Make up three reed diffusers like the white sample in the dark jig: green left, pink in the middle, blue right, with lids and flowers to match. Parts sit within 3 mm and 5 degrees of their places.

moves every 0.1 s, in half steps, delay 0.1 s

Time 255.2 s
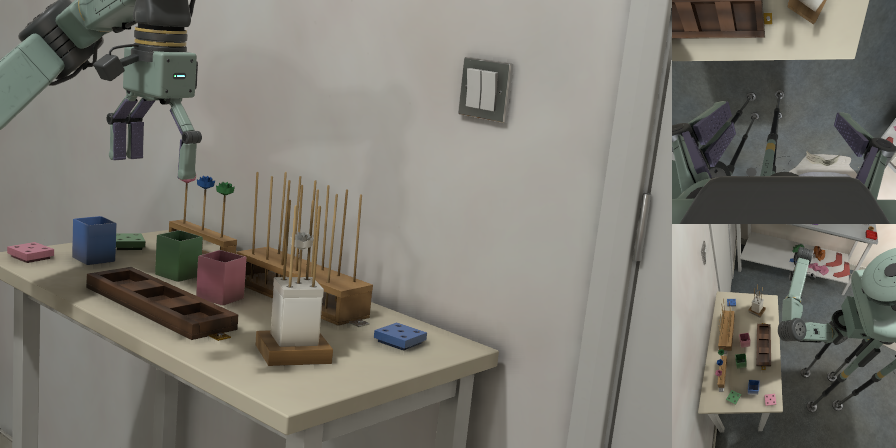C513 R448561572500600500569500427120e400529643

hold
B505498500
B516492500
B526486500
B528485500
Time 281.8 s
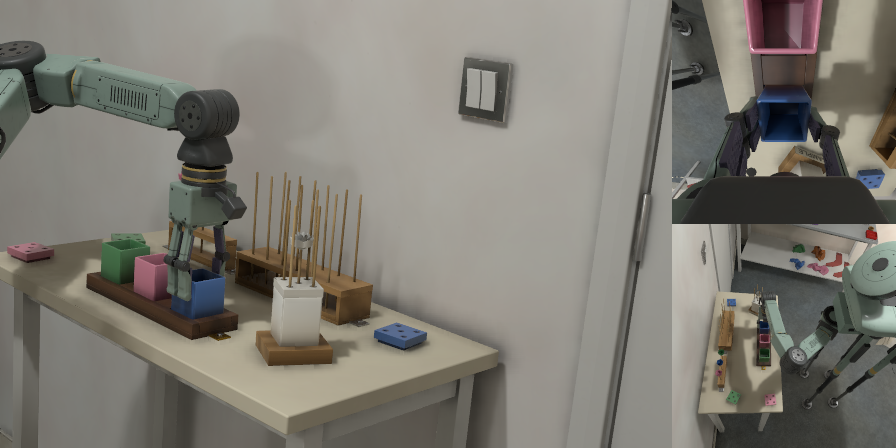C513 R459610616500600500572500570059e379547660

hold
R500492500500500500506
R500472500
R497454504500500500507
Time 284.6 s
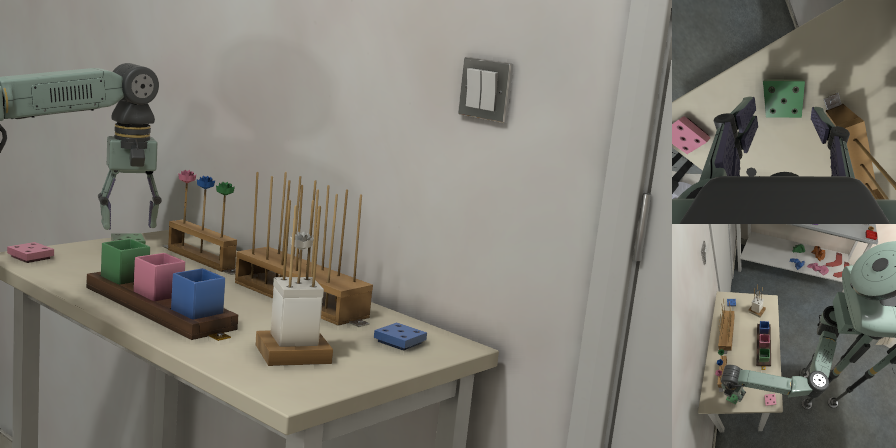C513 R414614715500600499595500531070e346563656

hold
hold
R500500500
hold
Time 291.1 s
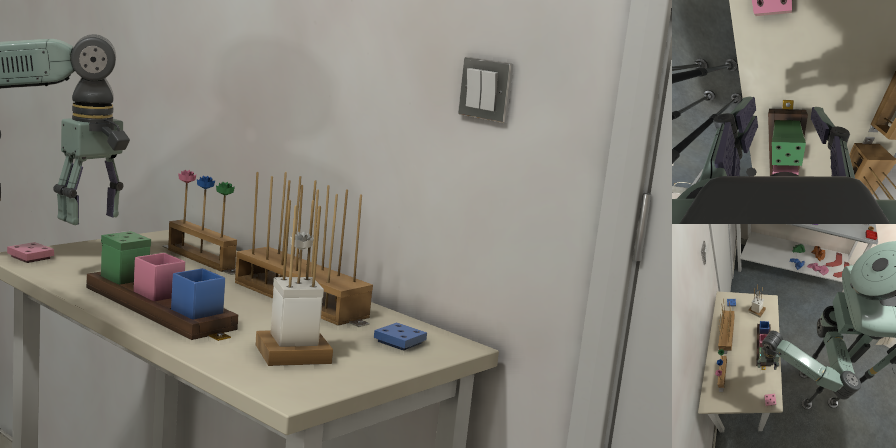C513 R406599665501600500568500573070e320553637

R420546560501494502500
R418546561501494502500
R425542556501494502500
R441536544
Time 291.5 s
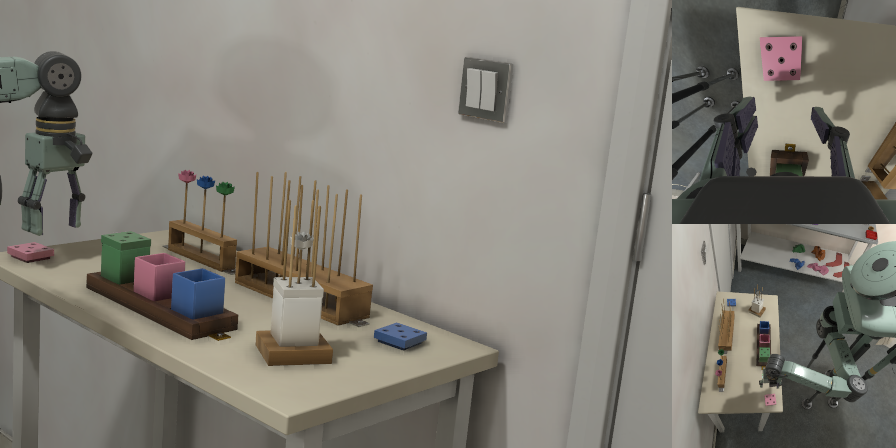C513 R388609679500600500565500576070e312561630

R460526532
R479516517
R495506504
R500502500
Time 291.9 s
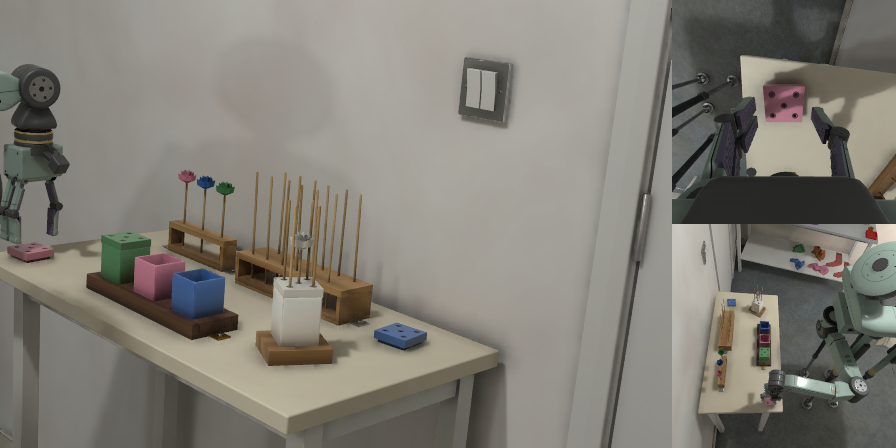C513 R378615686500600500564500577070e310564628

hold
hold
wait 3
R503498501
hold
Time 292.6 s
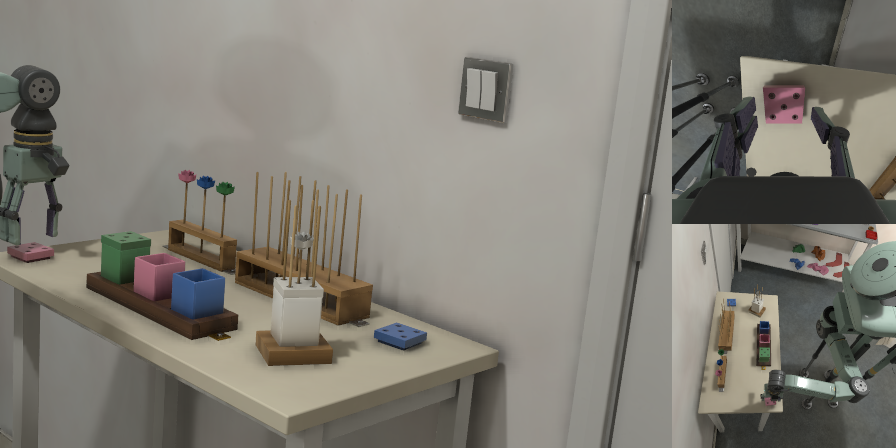C513 R378615686500600500563500577070e310564628

R500500500
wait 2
R500512500
R498534501500500500480
R499536503
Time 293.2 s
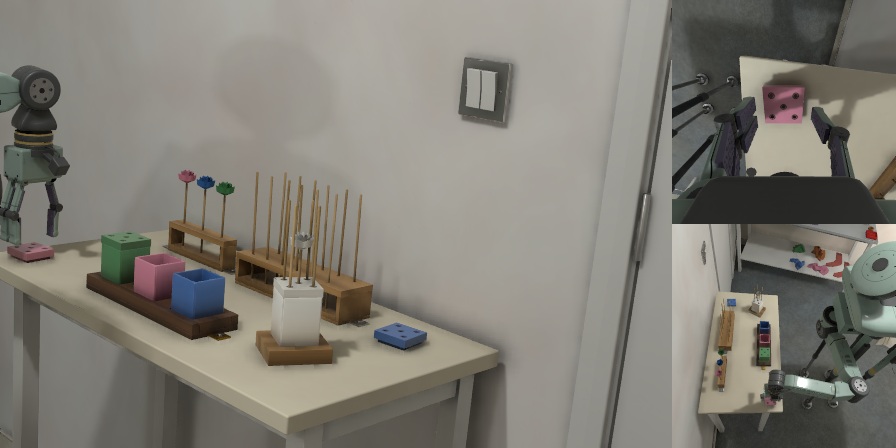C513 R378616686500600500563500577070e310565628

hold
R500504500
hold
hold
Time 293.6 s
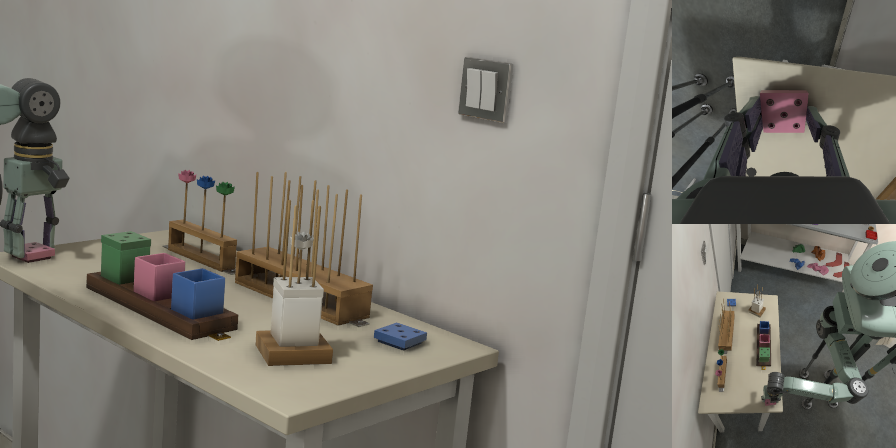C513 R378621686500600500563500577056e309567628

R507484492500500500492
R519468484
R538452469
R556444455500502500500
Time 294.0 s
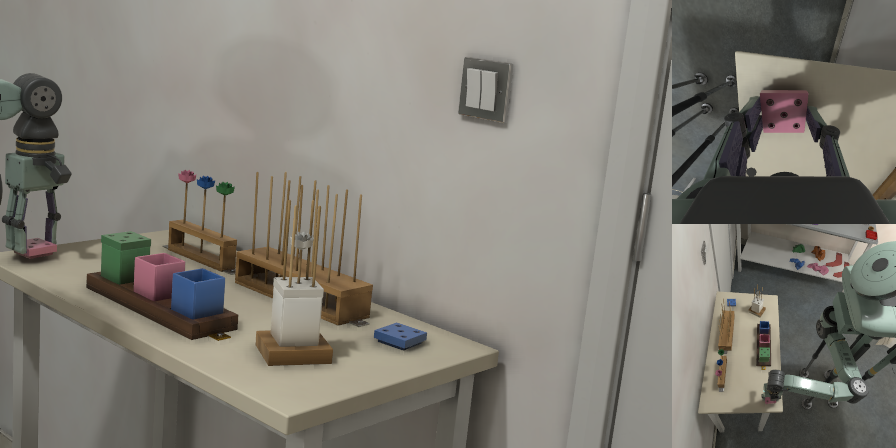C513 R380617685500600500563500577056e310565628

R567444446500504500500
R572446441499504498500
R574450441499504498500
R574454441497504499500
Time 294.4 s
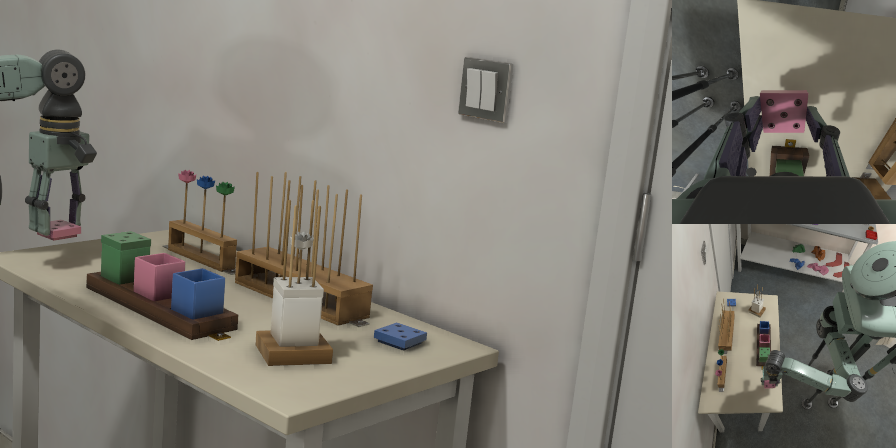C513 R394605673500600501565499576056e314558632

R575458438497504499500
R576460437500506500500
R576468437
R580478435499504498500
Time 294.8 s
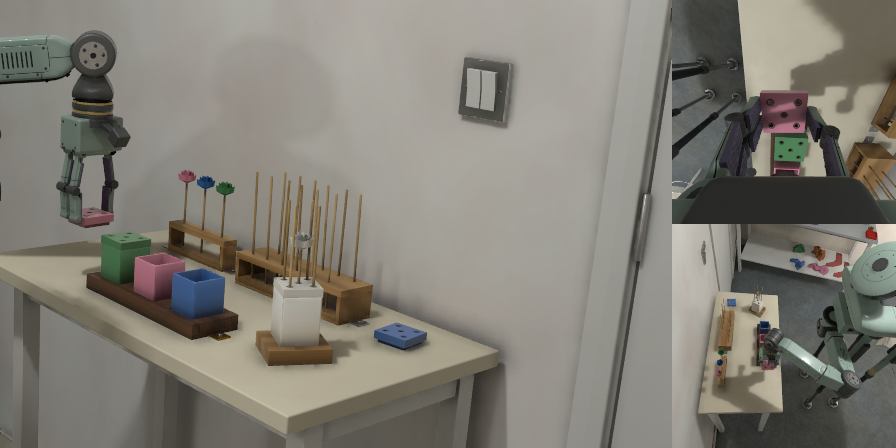C513 R410596660500600501568500574056e324549639

R582490435499506498500
R579500434
R577514434499504498500
R576526435
